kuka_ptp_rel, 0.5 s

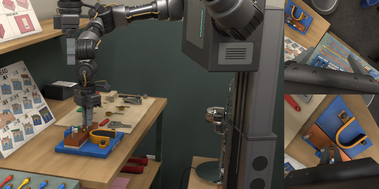R joints 81 12 -109 86 -68 -7 127, 510 -109 83, 0 0 -100, -59 81 0, 13. L joints 129 25 -128 88 -72 35 147, 572 272 421, 0 0 -100, 0 100 0, 110. Torso joints 863. Base. Camera 580 1498 665, -17 -95 -28, -99 16 3

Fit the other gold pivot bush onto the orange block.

R: PTP_REL {A1 -1.22, A2 -0.35, A3 -0.47, A4 -1.55, A5 0.98, A6 -0.55, A7 -1.13}
R: GRIP(0.0)
